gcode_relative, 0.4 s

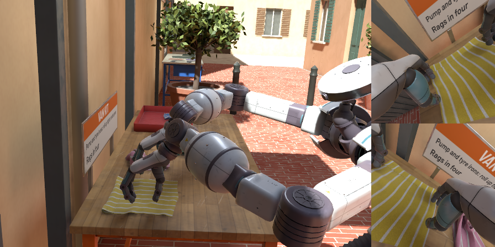R 865 -73 908, 0 -1 -100, 100 0 0, 54, tips 21 21 153, 30 95 155, 5 95 154. L 868 164 910, 1 1 -100, -100 1 -1, 54, tips 21 -21 153, 30 -95 155, 6 -95 155. Base. Camera 758 1289 1459, -1 -97 -26, -100 0 4

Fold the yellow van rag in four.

T1 G91 G1 X23.2 Y-0.3 Z-10.7 A0.0 B0.0 C0.5 S54.3
T2 G91 G1 X25.5 Y-4.6 Z-9.8 A0.0 B0.0 C0.5 S54.1
